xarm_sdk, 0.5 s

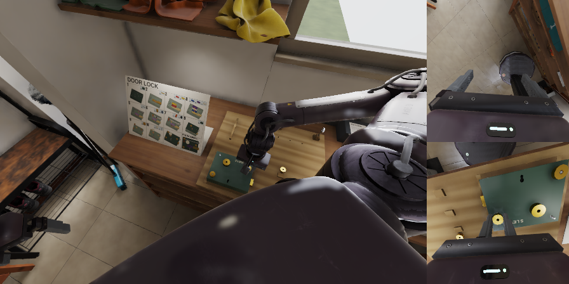R 287 -306 90, 0 0 -100, 83 55 0, 22. L 333 311 264, 0 0 -100, 0 -100 0, 110. Base. Head -30 56. Camera 116 -36 697, 49 -28 -83, -50 -86 0
right.set_servo_cartesian([287.4, -305.7, 89.8, -179.8, 0.2, 123.7])
right.set_gripper_position(172)
left.set_servo_cartesian([332.9, 310.6, 264.2, 179.9, 0.1, 0.0])
left.set_gripper_position(850)
base.move(0.0, 0.0, 0.0)
head.move(-30.2, 55.5)

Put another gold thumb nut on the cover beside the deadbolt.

right.set_servo_cartesian([287.2, -306.3, 86.6, -179.8, 0.2, 123.6])
right.set_gripper_position(94)
left.set_servo_cartesian([332.8, 310.6, 264.2, 179.9, 0.1, 0.0])
base.move(0.1, 0.1, 0.0)
head.move(-30.1, 55.5)
